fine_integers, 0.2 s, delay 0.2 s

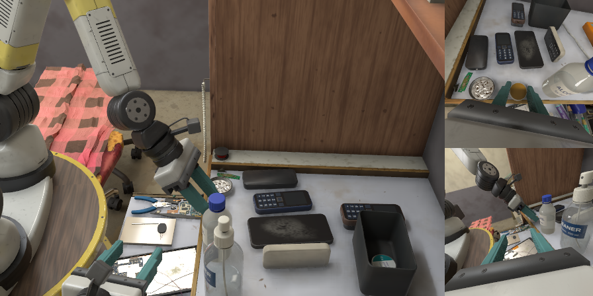R 382 -226 222, 31 90 -31, 94 -33 0, 59. L 525 -60 158, 57 -20 -80, -34 -94 -1, 40. Camera 467 -764 834, 8 80 -60, 99 -10 0
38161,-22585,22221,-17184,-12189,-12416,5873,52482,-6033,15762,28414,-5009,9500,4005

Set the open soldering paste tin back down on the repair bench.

38154,-22647,22199,-17143,-12178,-12427,5873,53076,-6210,14693,28343,-4963,9491,5105
